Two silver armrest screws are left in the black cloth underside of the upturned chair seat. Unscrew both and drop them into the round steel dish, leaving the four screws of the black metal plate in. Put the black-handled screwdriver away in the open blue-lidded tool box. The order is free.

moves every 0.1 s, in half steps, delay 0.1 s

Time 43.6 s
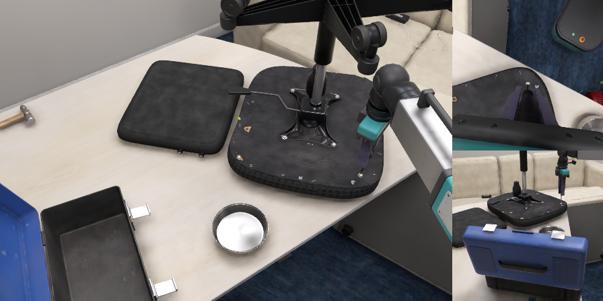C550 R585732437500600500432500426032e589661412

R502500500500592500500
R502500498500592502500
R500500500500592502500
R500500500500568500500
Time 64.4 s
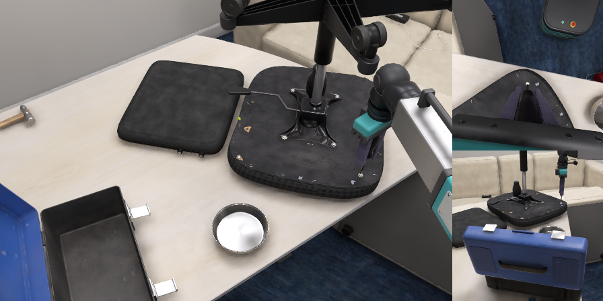C550 R585732437500600500415500448032e589661412

R500500500500592500500
R500500500500580500500
R500502500500548500500
R500504500
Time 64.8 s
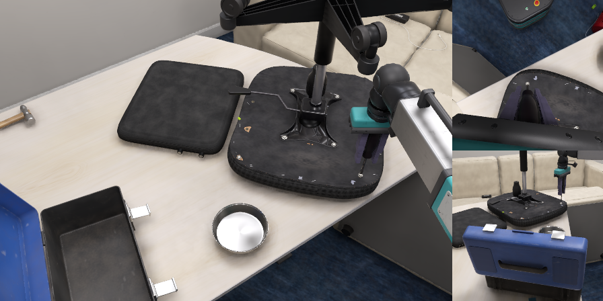C550 R585732437500600500400500510032e589661412

R500504500
hold
hold
R500500500
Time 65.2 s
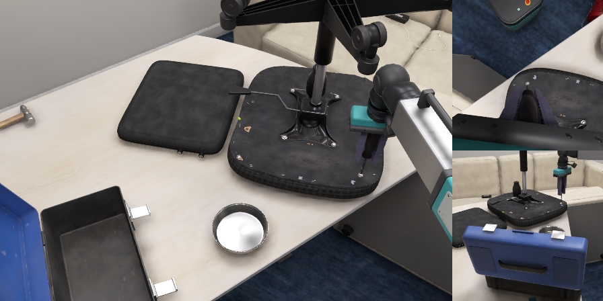C550 R585732437500600500401500517032e589661412

R500496500500504502500
R500496500500530502500
R502498500500558500500
R502500500500570500500
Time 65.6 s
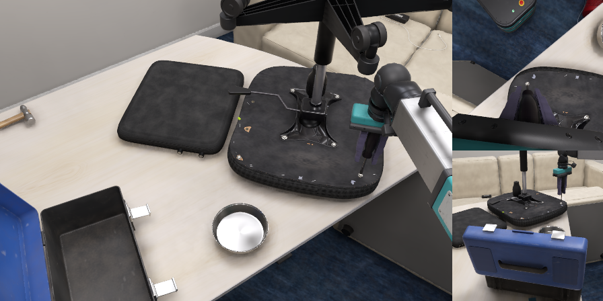C550 R585732437500600500405500531032e590661412

R500502500500568500500
R500504500500544500500
R500504500
R500504500500502500500
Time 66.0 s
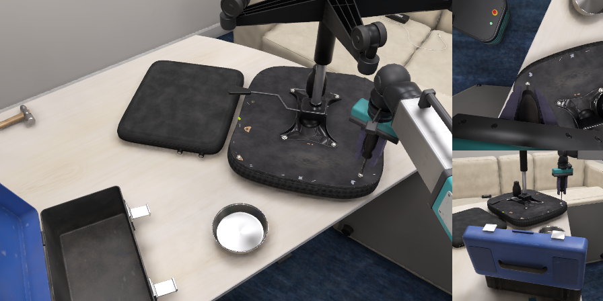C550 R586732437500600500424500565032e590661412

hold
hold
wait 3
R500504502500464500500
R500504502500426500500
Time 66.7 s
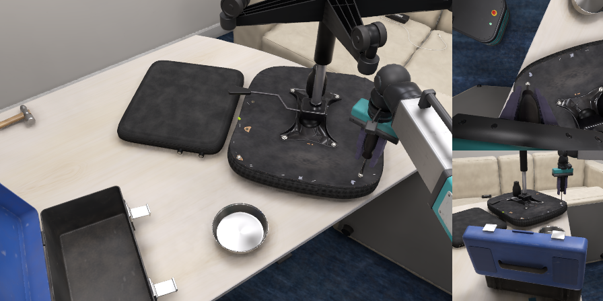C550 R586732437500600500423500564032e590661412

R500504502500410500500
R498504502500408500500
R498504502500408500500
R498504500500408500500
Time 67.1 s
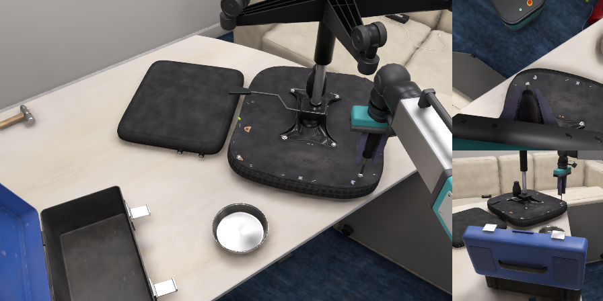C550 R586732437500600500400500505032e590661412

R498504500500408500500
R498504500500408500500
R498504502500408500500
R498504502500408500500
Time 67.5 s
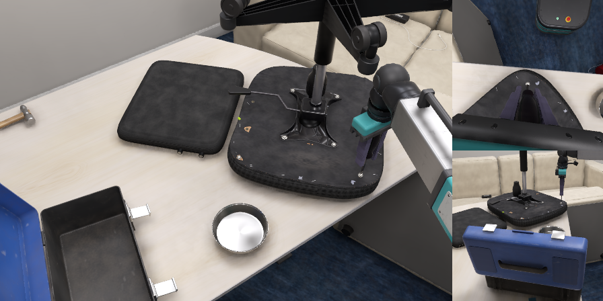C550 R585732437500600500417500444032e589661412

R498504500500408500500
R500504500500408502500
R500504500500408502500
R498504500500408500500
